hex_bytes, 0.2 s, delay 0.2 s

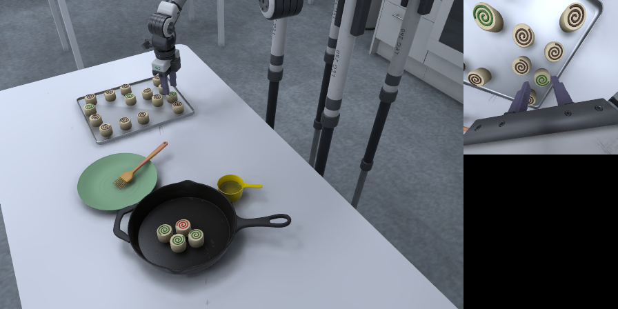R -215 778 1177, 1 100 0, 36 0 93, 43. Base. Camera 1590, 0 68 73, 100 0 0

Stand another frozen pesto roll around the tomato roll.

80080987A8098168029B2800800800
